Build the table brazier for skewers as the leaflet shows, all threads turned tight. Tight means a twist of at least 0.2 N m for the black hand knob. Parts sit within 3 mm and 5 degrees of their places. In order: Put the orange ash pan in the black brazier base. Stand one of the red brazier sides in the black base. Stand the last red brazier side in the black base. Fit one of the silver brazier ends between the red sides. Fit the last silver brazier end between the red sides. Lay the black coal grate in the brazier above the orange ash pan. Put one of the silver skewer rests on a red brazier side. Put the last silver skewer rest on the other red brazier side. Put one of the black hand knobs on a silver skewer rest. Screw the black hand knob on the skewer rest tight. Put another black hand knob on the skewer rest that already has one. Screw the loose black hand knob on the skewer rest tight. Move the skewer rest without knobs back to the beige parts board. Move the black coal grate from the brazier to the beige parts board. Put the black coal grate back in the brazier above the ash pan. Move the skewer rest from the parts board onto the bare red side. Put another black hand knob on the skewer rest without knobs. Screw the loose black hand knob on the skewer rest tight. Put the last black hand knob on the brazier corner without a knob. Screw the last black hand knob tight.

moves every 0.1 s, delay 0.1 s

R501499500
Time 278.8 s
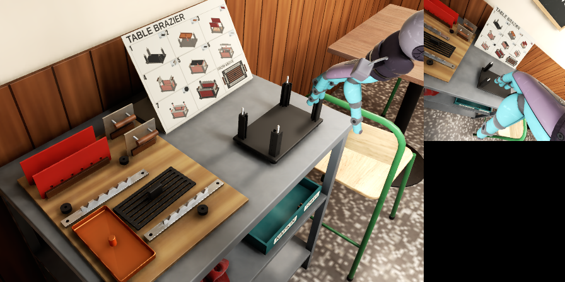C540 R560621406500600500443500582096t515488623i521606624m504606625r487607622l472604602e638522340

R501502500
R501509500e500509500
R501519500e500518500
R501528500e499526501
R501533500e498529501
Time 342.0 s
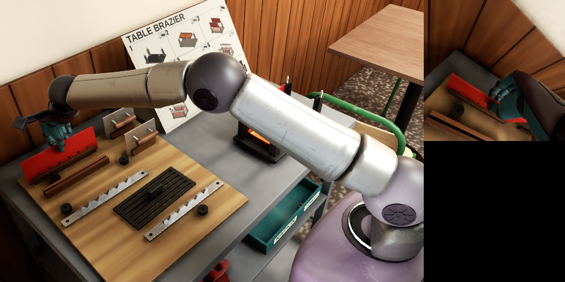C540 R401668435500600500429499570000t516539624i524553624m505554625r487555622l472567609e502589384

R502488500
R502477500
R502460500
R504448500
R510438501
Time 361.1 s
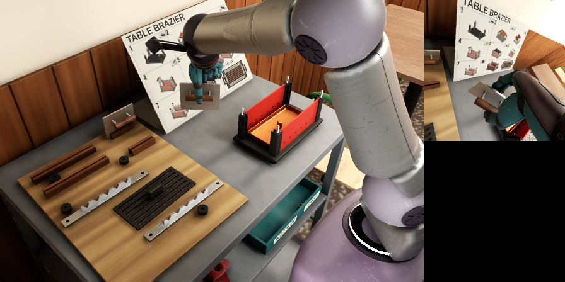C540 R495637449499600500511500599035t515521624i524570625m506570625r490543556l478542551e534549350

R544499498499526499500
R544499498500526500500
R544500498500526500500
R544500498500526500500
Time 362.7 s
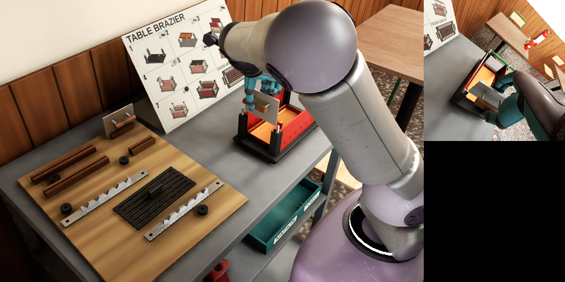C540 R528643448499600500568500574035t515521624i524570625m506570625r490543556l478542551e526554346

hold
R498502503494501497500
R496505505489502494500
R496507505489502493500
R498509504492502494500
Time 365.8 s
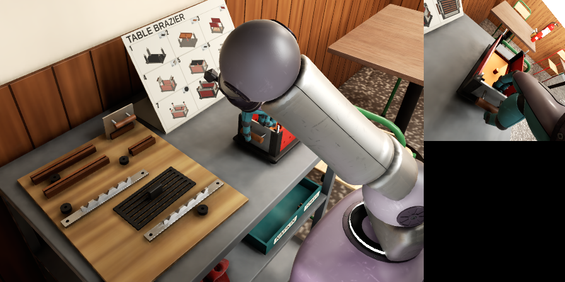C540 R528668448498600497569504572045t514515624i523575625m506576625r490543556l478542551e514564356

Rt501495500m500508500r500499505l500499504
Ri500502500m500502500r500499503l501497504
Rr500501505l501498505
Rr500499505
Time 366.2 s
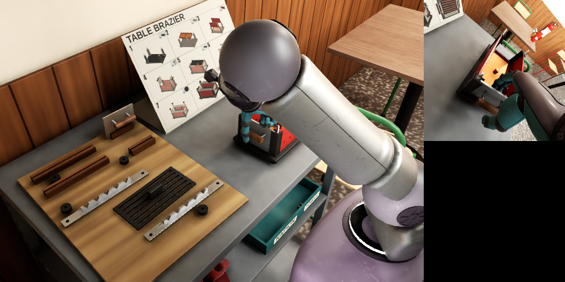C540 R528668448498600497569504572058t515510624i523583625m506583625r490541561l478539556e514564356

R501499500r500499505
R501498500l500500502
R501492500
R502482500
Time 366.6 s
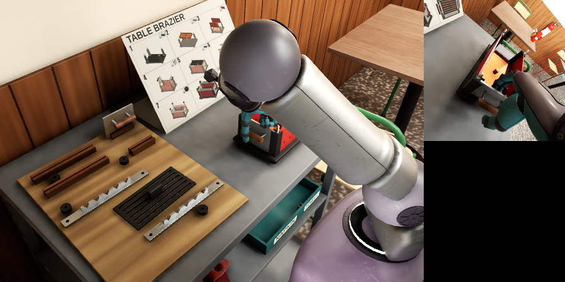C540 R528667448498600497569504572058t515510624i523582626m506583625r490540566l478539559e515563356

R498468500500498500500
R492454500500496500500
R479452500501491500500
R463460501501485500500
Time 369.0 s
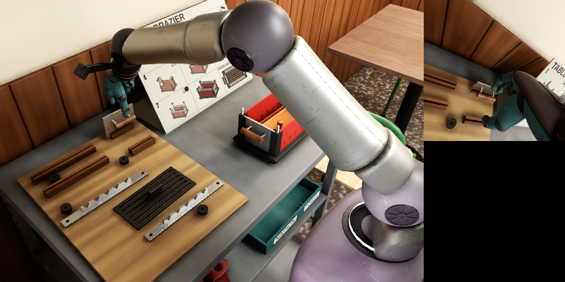C540 R439650455502600500445501584057t515510624i523582626m506583625r490540566l478539560e516565375

R496524542501481502500
R500530532501487501500
R502527518500493501500
R502518508
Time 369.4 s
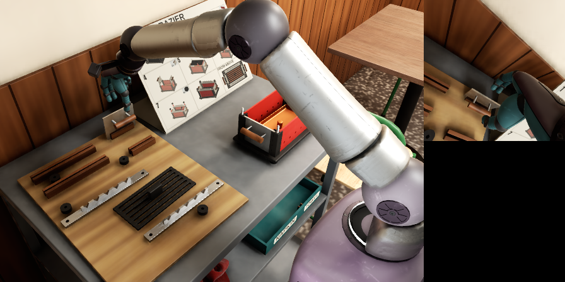C540 R436657467501600500430500572057t515510624i523582626m506583625r490540566l478539560e517571391

hold
hold
hold
hold
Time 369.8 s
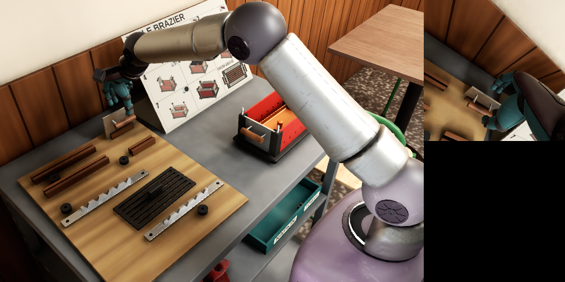C540 R436660468500600500429500571057t515510624i523582626m506583625r490540566l478539560e517573395

hold
R500505499t500506500i500495500m500495500
R500512499
R500519498i500495500m500495500
R501522499t500504500i500495500m500495500
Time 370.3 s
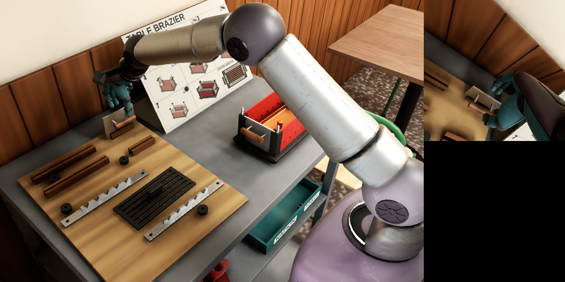C540 R436663468500600500429500571048t515516624i523578626m506579625r490540566l478539560e516574395

R501522499t500504500i500495500m500495500
R501519500i500495500m500495500
R501513500t500504500i500495500m500495500
Rt500504500i500495500m500495500
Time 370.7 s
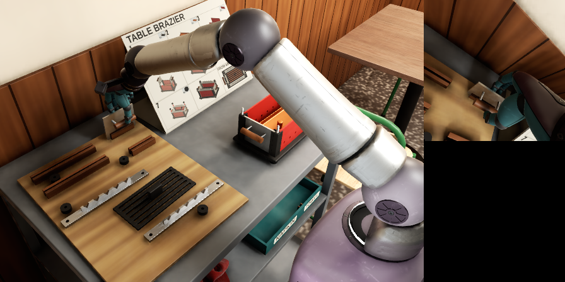C540 R435669468500600500429500571038t515519624i523572626m506573625r490540566l478539560e515577396

Rt500499500i500494500m500495500
Ri500500499m500498500
Rt500507499i500497499m500498499r500500499l501500499
Rt501515497i499495498m500496498r500500497l501500497
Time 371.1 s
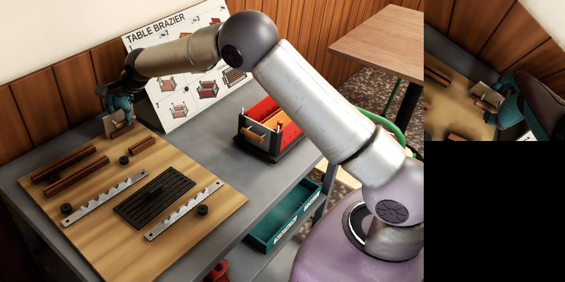C540 R435670468500600500429500571037t515518624i524570625m506570626r490540566l478539560e515577396

Rt501520496i499491498m500493497
Rr500500497l501500497
Rr500500497l501501497
hold
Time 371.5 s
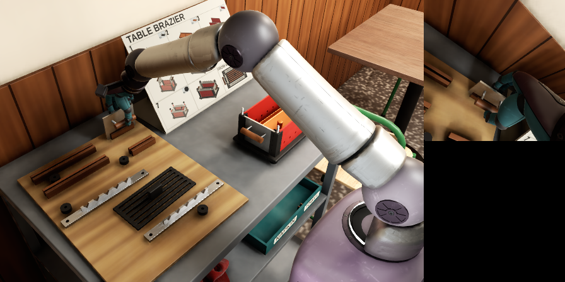C540 R435670467500600500429500571035t515520624i524569625m507570625r490540562l479539556e515577396

Rr500500497l500500498
Rr500500497l500500498
R502498500
R502488500
R502476500r500501498l500501498
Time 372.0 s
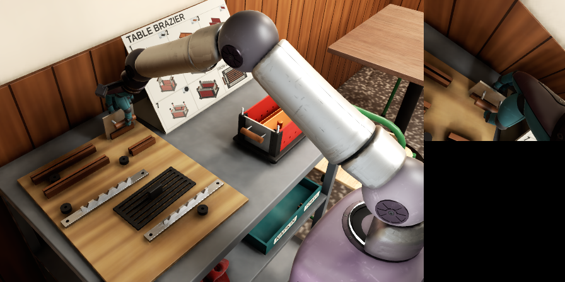C540 R436670467500600500429500571035t515520624i524570625m507570625r490540559l479540553e515577396

R502459500500499501500
R503446498
R507436494500497500500m499492498r499501499l500501499
R514432487500494500500
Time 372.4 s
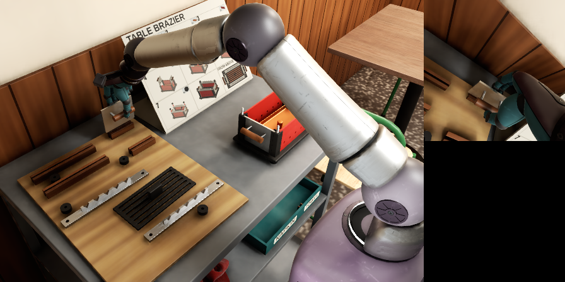C540 R436661467500600500429500570035t515520624i524570625m507570625r490541557l479541551e517573395

R526437476500490500500
R538447466500485500500t502517496r500502499
R549463457500481500500
R556478453500478500500
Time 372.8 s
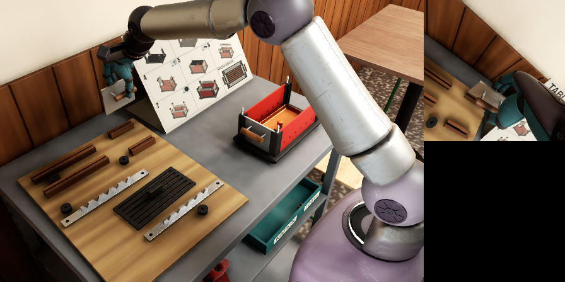C540 R443641460500600500422500562035t515520624i524570625m506570625r490542556l478542551e532557390

R563490455500476500500
R568496462500474500500
R572498476500473500500e562479500
R575499491500473500500
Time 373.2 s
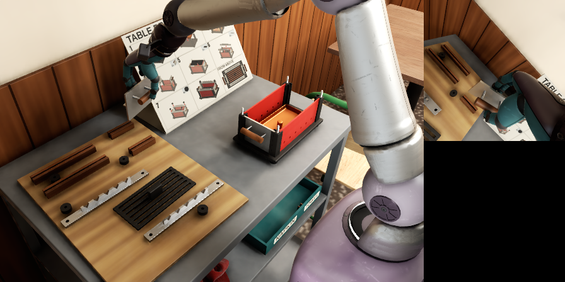C540 R459637449500600500410499544035t515520624i524570625m506570625r490543556l478542551e548548388

R576499507499473500500
R575500519499474500500
R574500528499474500500
R573500533500475500500
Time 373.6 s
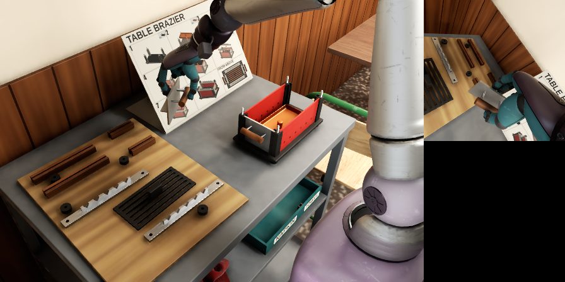C540 R485637450500600500401500514035t515520624i524570625m506570625r490543556l478542551e566545392

R573499536500475501500
R573499537499476501500
R573499537499476500500
R573499536500476500500
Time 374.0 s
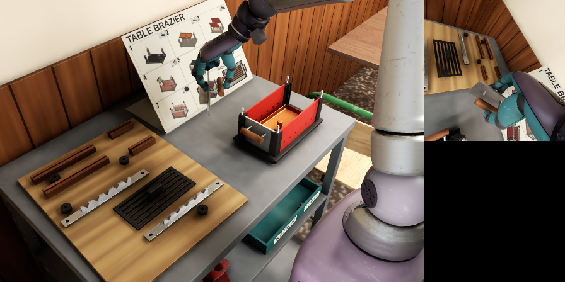C540 R503637459500600500400500491035t515520624i524570625m506570625r490543556l478542551e573547398

R573500536500476500500
R573500536500476500500
R573500536500476500500
R572500536500476499500
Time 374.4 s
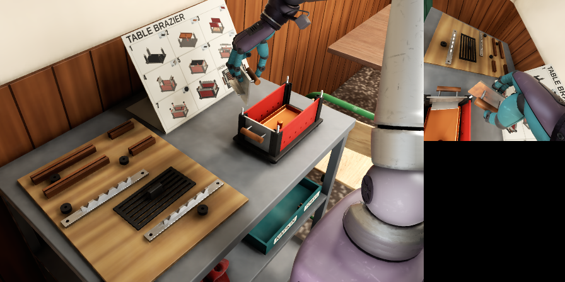C540 R528637473499600500407500463035t516520624i524570625m506570625r490543556l478542551e581555410

R572500535500476499500
R571500535500476499500
R570500534500477500500
R566499532500478500500
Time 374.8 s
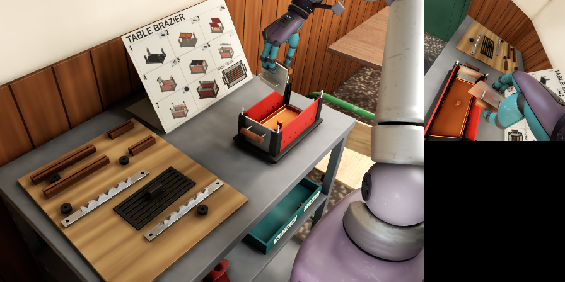C540 R549637484500600500419500441035t516520624i524570625m506570625r490543556l478542551e587566421

R555499526499483500500
R543500519500487499500
R529504513
R520508508
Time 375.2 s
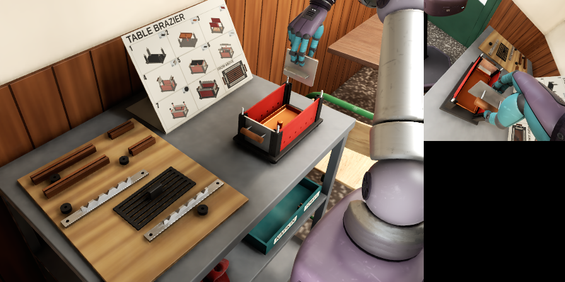C540 R565637493499600500430499428035t516520624i524570625m506570625r490543556l478542551e589575428

R512513505
R506516502
R502514500500500500500
hold
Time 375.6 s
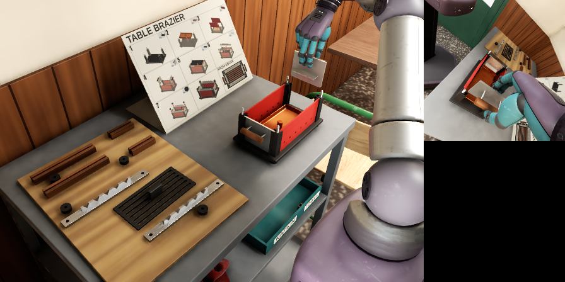C540 R570641495500600500433500426035t516520624i524570625m506570625r490543556l478542551e590580431

hold
Rt500517496m500492497
hold
hold
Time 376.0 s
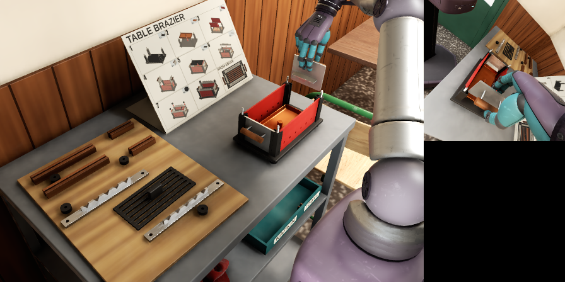C540 R570643495500600500433500426035t515520624i524570625m506570625r490543556l478542551e590580431

hold
hold
R499498497
R498498497
hold
